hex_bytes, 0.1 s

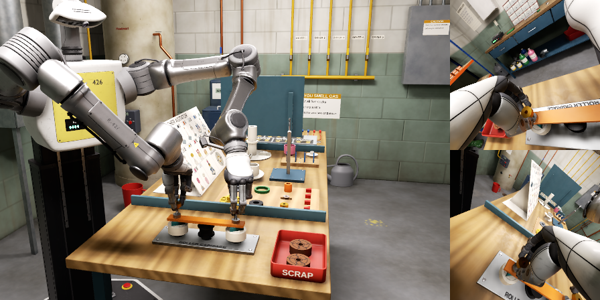R -142 434 1031, 0 100 0, 24 0 97, 19, tips 16 32 134, 26 67 135, 7 68 135, -11 46 60. L 24 433 994, 0 100 0, -21 0 98, 19, tips 16 -33 133, 26 -69 135, 7 -69 135, -11 -47 60. Base. Camera 1324, 0 26 96, 100 1 0

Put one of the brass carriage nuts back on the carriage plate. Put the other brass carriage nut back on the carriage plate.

800800800800800800F4E8008008008008008008008008008008008007FC802809800800800F42800800800800800800800800800800800800800800800
